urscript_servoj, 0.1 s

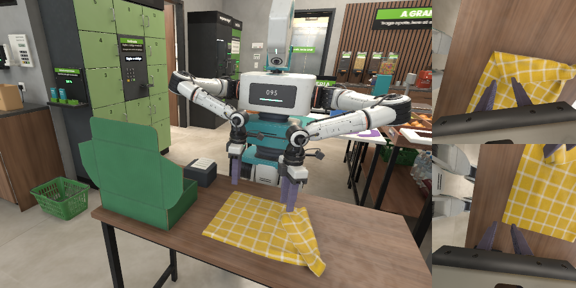R joints 102 23 -114 115 91 -68 172, 365 -68 66, 1 1 -100, 99 13 1, 40. L joints 95 36 -110 105 90 -73 11, 435 153 56, 0 0 -100, 84 54 0, 42. Torso joints 401. Base. Camera 1186 205 558, -85 -38 -36, -42 91 2
servoj([1.7740, 0.4070, -1.9909, 2.0080, 1.5899, -1.1817, 3.0035]) # right
rq_move(175) # right
servoj([1.6656, 0.6356, -1.9190, 1.8382, 1.5679, -1.2742, 0.1928]) # left
rq_move(171) # left
set_torso([0.401])
set_base([0.000, 0.000, 0.0000])

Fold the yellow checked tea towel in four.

servoj([1.7485, 0.3917, -2.0011, 1.9806, 1.5808, -1.1765, 2.9774]) # right
servoj([1.6446, 0.6297, -1.9255, 1.8252, 1.5510, -1.2595, 0.1921]) # left
set_base([0.000, 0.000, 0.0002])
